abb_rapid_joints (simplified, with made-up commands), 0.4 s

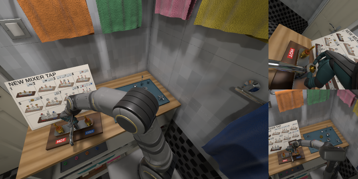R joints -29 15 4 108 25 24 -37, 436 298 88, 0 1 -100, 64 77 0, 17, tips 14 18 91, 14 59 91, 5 38 54. Torso joints 467. Base. Camera 13 122 624, 65 -32 -69, -45 -90 0
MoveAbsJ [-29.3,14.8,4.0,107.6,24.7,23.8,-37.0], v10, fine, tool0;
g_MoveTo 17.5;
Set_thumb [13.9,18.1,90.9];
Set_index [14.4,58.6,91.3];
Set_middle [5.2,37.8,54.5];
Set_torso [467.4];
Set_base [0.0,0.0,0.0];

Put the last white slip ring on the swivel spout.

MoveAbsJ [-29.7,13.9,3.5,107.0,23.8,25.3,-35.8], v10, fine, tool0;
g_MoveTo 20.3;
Set_thumb [13.8,15.6,91.0];
Set_index [14.3,60.7,91.4];
Set_middle [5.2,37.3,54.8];
Set_base [0.1,-0.2,0.0];
